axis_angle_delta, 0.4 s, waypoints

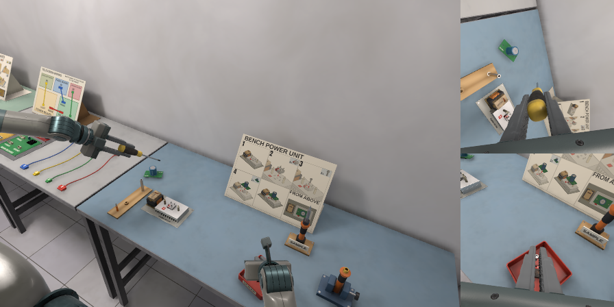R 576 -397 94, 63 31 -71, 44 -90 0, 8. L 700 224 260, 68 -39 -62, 61 -16 77, 29. Base. Camera -15 -508 938, 76 31 -58, 41 -91 5

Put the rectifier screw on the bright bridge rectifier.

right position: 4.3 15.2 1.3; rotation: 0.01 0.00 1.00 20.2; gripper: 0.0
left position: 0.0 0.0 0.0; rotation: -0.93 -0.28 -0.24 0.1; gripper: 1.9
base: 0.0 0.0 0.0
